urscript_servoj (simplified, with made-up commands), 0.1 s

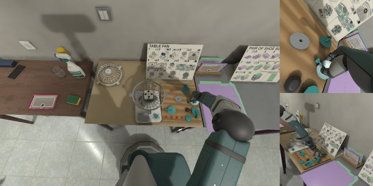R joints -61 68 77 7 -24, 369 559 38, 16 -21 -96, 16 97 -19, 5, tips 15 36 123, 21 57 124, 4 54 124. Torso joints 715. Base. Head 90 65. Camera -60 234 884, 0 42 -91, 100 0 0
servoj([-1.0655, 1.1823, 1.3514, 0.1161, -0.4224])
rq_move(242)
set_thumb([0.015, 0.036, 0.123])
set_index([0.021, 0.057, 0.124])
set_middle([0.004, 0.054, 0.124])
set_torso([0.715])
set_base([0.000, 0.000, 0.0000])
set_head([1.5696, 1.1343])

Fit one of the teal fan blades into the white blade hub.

servoj([-1.0657, 1.1745, 1.3576, 0.1164, -0.4219])
rq_move(255)
set_thumb([0.017, 0.044, 0.121])
set_index([0.020, 0.053, 0.122])
set_middle([0.004, 0.050, 0.122])
set_base([0.000, 0.000, 0.0001])
